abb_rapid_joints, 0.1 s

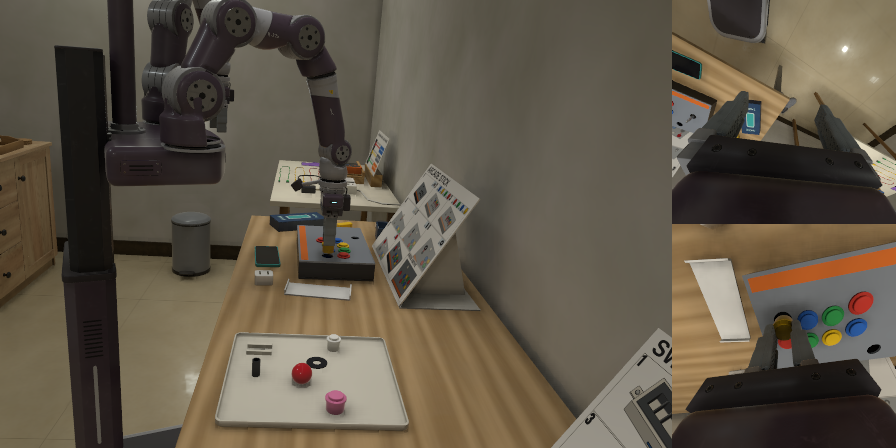R joints -7 27 56 81 -1 16 27, 403 -146 957, 0 -1 -100, 33 94 0, 23. L joints 46 6 6 137 0 30 -46, 235 372 1169, 0 0 -100, 0 100 0, 94. Torso joints 880. Base. Camera -138 -1321 1380, 41 87 -28, 91 -41 7
T_ROB_R: MoveAbsJ [-7.2,27.0,55.8,80.7,-1.0,16.4,27.4], vmax, fine, tool0;
T_ROB_R: g_MoveTo 23.0;
T_ROB_L: MoveAbsJ [46.4,6.3,6.2,137.2,-0.1,30.3,-46.3], vmax, fine, tool0;
T_ROB_L: g_MoveTo 94.0;
Set_torso [880.4];
Set_base [0.0,0.0,0.0];

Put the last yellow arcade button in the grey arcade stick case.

T_ROB_R: MoveAbsJ [-7.1,27.5,55.8,80.4,-1.0,16.2,27.3], vmax, fine, tool0;
T_ROB_R: g_MoveTo 0.0;
Set_base [-0.1,0.1,0.0];
